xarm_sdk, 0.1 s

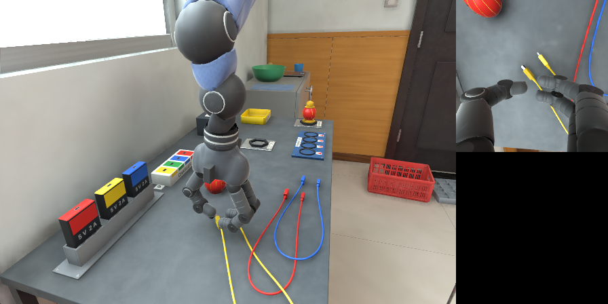R 641 -7 33, 10 -8 -99, -98 14 -11, 15, tips 0 -20 158, 15 18 160, -15 18 160. Base. Camera 456 441 397, 31 -86 -40, -95 -32 -3
arm.set_servo_cartesian([641.1, -7.4, 33.4, -173.5, -3.6, -98.5])
arm.set_gripper_position(84)
arm.move_thumb(0.0, -19.6, 158.5)
arm.move_index(15.2, 17.9, 159.7)
arm.move_middle(-15.2, 17.9, 159.7)
base.move(0.0, 0.0, 0.0)

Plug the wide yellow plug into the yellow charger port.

arm.set_servo_cartesian([642.4, -4.0, 19.3, -173.7, -3.5, -98.4])
arm.set_gripper_position(85)
arm.move_thumb(0.0, -19.4, 158.4)
arm.move_index(15.2, 18.3, 159.3)
arm.move_middle(-15.2, 18.3, 159.3)
base.move(0.1, 0.0, 0.0)
